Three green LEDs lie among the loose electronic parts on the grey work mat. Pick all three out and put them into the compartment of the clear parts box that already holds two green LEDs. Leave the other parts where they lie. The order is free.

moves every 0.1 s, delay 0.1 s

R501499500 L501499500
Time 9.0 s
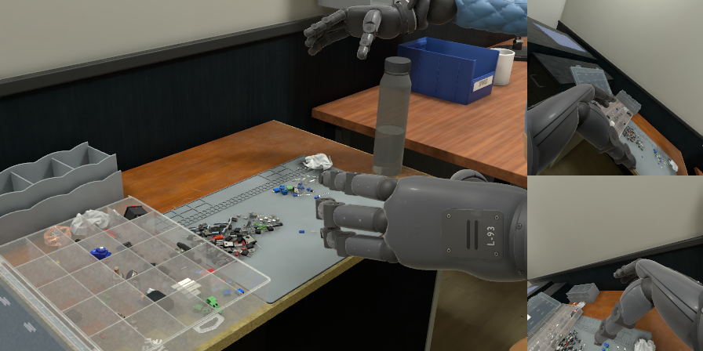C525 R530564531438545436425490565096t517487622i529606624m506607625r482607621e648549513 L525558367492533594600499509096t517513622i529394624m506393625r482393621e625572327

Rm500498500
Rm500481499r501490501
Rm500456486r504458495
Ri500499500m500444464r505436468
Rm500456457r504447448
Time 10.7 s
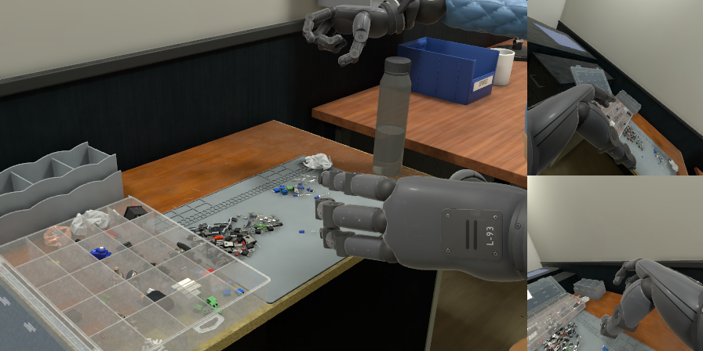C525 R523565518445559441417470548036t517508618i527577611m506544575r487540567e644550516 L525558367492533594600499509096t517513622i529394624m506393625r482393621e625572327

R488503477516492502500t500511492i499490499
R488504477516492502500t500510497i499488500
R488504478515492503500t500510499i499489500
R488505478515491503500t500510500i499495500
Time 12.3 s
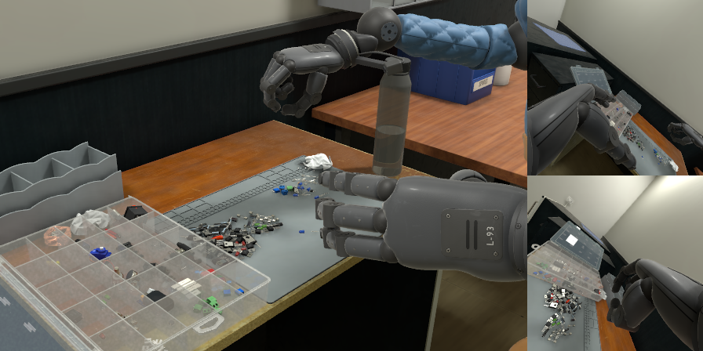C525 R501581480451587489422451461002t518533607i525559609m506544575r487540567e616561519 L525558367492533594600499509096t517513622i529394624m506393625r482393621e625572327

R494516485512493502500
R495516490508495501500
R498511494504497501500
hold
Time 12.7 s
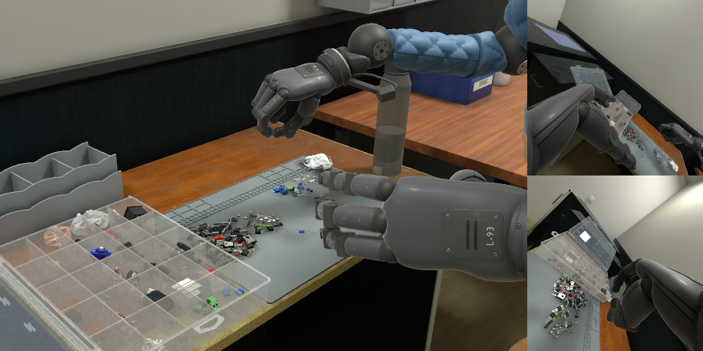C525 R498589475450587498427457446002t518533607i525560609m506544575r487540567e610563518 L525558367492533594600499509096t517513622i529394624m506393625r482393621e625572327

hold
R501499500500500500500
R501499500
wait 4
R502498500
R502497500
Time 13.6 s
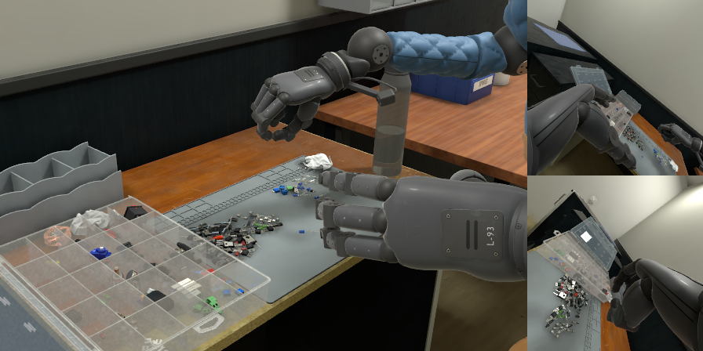C525 R498589475450586498428457446002t518533607i525560609m506544575r487540567e610563518 L525558367492533594600499509096t517513622i529394624m506393625r482393621e625572327

hold
hold
hold
R500500500
R498503501502500498500e495503496
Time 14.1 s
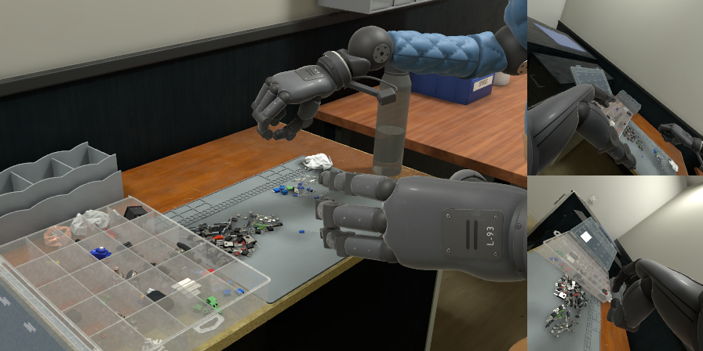C525 R498589475450586498428457446002t518533607i525560609m506544575r487540567e610563518 L525558367492533594600499509096t517513622i529394624m506393625r482393621e625572327

R495509503503500495500e490506493
R492515505504499492500e483508490
R489520505506497489500e477509488
R488522503507495486500e471509485
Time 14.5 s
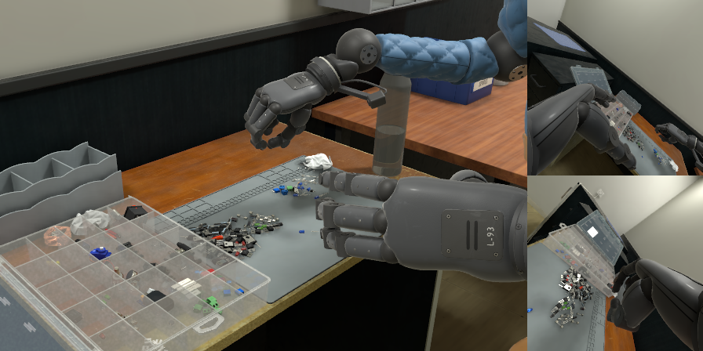C525 R496595477458591503425467443002t518533607i525560609m506544575r487540567e606565516 L525558367492533594600499509096t517513622i529394624m506393625r482393621e625572327

R489522499506493484500e466509483
R491518495504490483500e463507481
R492513491503487483500e461505480
R494507487501484484500e460502480
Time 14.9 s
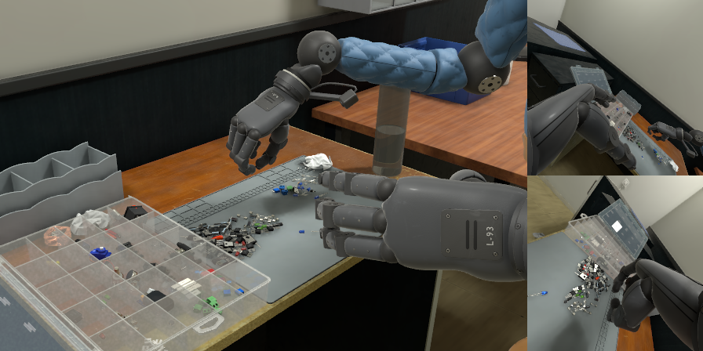C525 R491605476481598506428490431002t518533607i525560609m506544575r487540567e592569508 L525558367492533594600499509096t517513622i529394624m506393625r482393621e625572327

R497502484499483486500e462499480
R498496483498483488500e465496482
R500493483497483490500e468494484
R501491486497485492500e474494487
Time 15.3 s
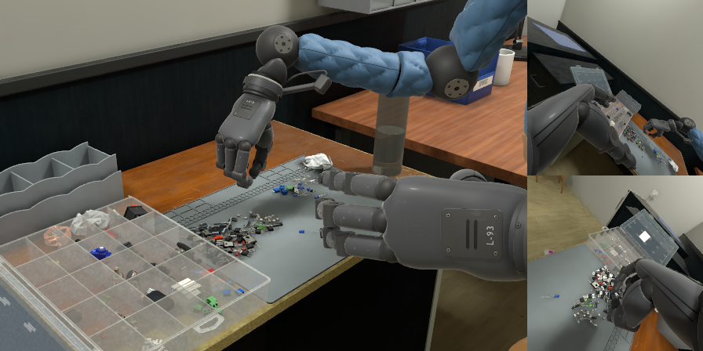C525 R490606469500600502448502415002t518533607i525560609m506544575r487540567e576569500 L525558367492533594600499509096t517513622i529394624m506393625r482393621e625572327

R501491490497489495500e481495490
R501494494498494497500e488497494
R501496497
R501498499500499500500
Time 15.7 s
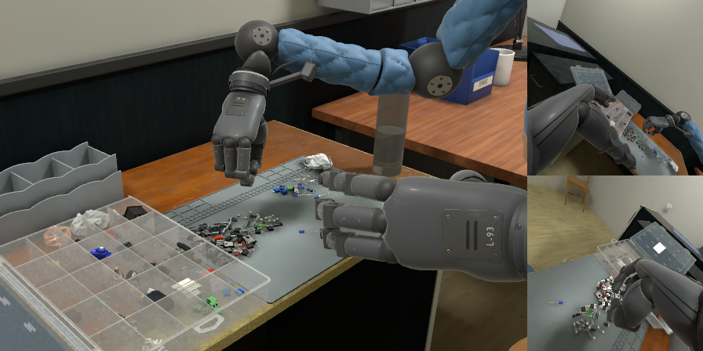C525 R490603465507600499461502408002t518533607i525560609m506544575r487540567e568567495 L525558367492533594600499509096t517513622i529394624m506393625r482393621e625572327

hold
R501499500
hold
R501503500e498501506 L501503499e500502494
R501511500e498506515 L501511499e501507486
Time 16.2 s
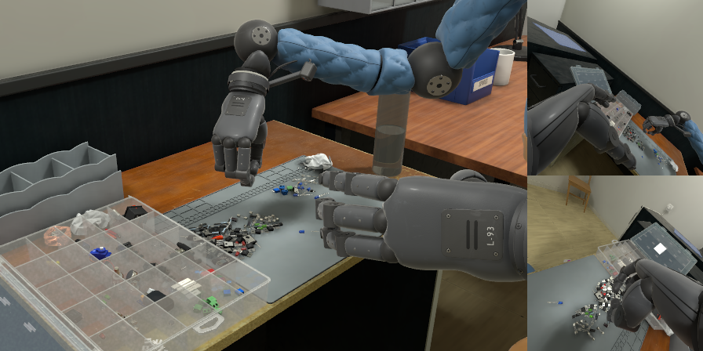C525 R490603464507600500462502408002t518533607i525560609m506544575r487540567e568567495 L525558367492533594600499509096t517513622i529394624m506393625r482393621e625572327

R501519500e498511519 L501519500e502513483
R501523500e497513519 L501522500e502516484
R501524500500500500500e497513517 L501523500e502516486
R501520500e497513515 L502521500e501515487
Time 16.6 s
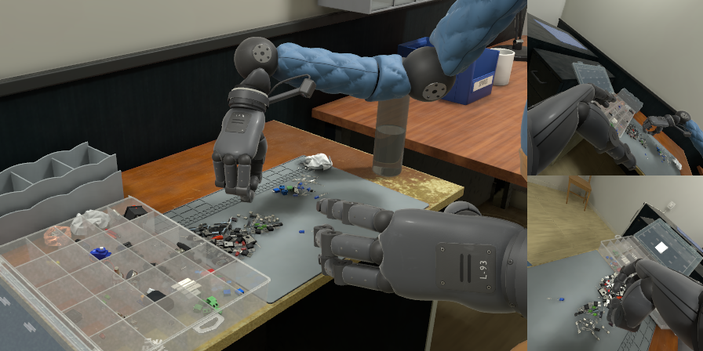C525 R490611464507600500462503408002t518533607i525560609m506544575r487540567e567571503 L525566367492533594600499509096t517513622i529394624m506393625r482393621e626576321

R501514500e496512515 L502516500e499514486
R501507500e495508516 L501508500e497511486
Re496501511 L501500500e497504490
Le499499496
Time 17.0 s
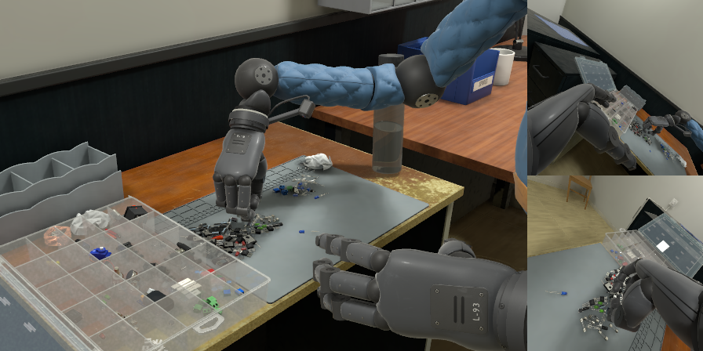C525 R491619464507600500461503408002t518533607i525560609m506544575r487540567e566576510 L525573367492533594600499509096t517513622i529394623m506393625r482393621e627583315

hold
hold
hold
Re500503496
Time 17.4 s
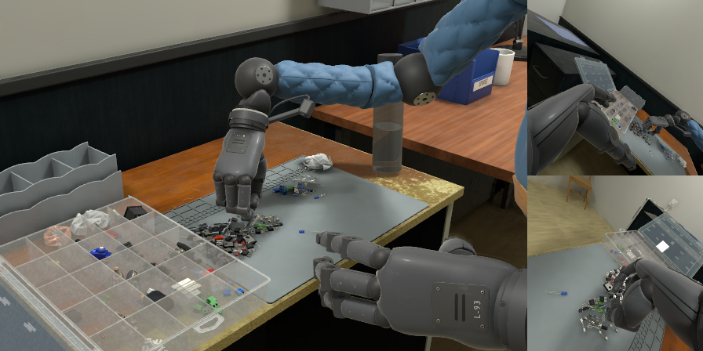C525 R490618464507600500461502408002t518533607i525560609m506544575r487540567e565575511 L525573367492533594600499509096t517513622i529394623m506393625r482393621e626582314

Re502509486
Re503513477
Re502514473
Re501513472
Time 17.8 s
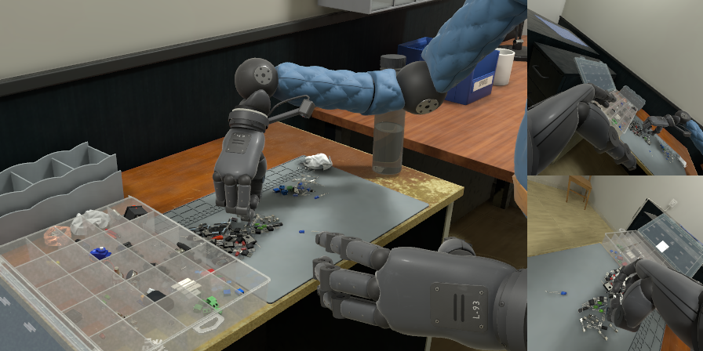C525 R490618464507600499461502408002t518533607i525560609m506544575r487540567e567579506 L525573367492533594600499509096t517513622i529394624m506393625r482393621e626582314

Re500511472
Re499507478
hold
hold
